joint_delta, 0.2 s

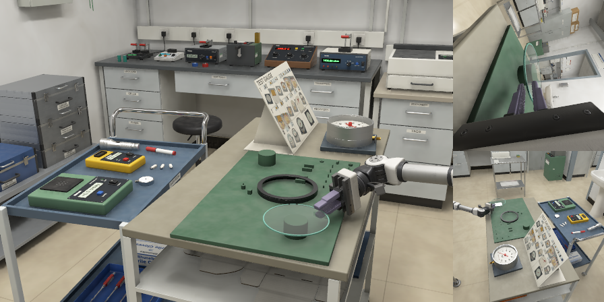R joints -89 83 105 112 -1 -78 -8, 736 416 55, 55 79 -26, 15 21 97, 15. Torso joints 611. Base. Camera 549 1543 632, 34 -87 -35, -93 -36 -2

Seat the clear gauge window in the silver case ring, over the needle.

R501501498493498507502500 B500500500
